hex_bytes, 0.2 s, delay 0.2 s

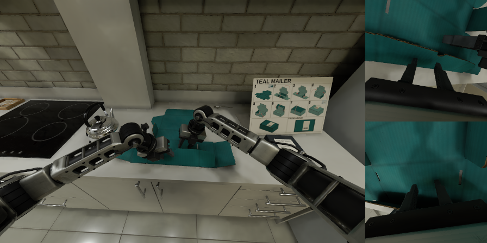R 10 482 369, -33 94 1, 94 33 3, 39. L -68 455 299, 40 88 25, 91 -42 0, 39. Base. Head 0 41. Camera 1325, 0 66 75, 100 0 0

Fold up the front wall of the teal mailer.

800800800800800800A2E8127C48607FD7F1820A2E7FC800801800800
